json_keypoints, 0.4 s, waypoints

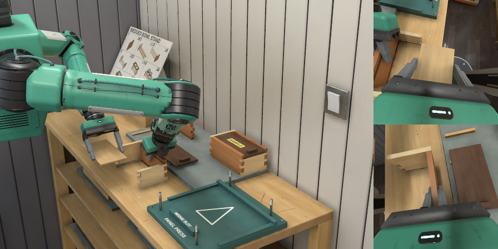R 498 91 52, -10 59 -80, 98 17 1, 12. L 335 74 108, 11 -63 -77, -98 -18 0, 93. Base. Camera 46 -1525 861, 31 87 -38, 94 -35 -2
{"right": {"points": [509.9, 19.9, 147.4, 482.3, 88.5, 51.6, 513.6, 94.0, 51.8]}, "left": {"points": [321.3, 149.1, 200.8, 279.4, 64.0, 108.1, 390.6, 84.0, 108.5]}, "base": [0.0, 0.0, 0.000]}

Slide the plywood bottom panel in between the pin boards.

{"right": {"points": [509.9, 19.7, 147.4, 488.6, 89.0, 51.3, 508.3, 92.4, 51.5]}, "left": {"points": [314.9, 106.8, 137.8, 278.1, 22.5, 45.1, 379.4, 40.7, 45.5]}, "base": [0.1, -0.1, 0.000]}
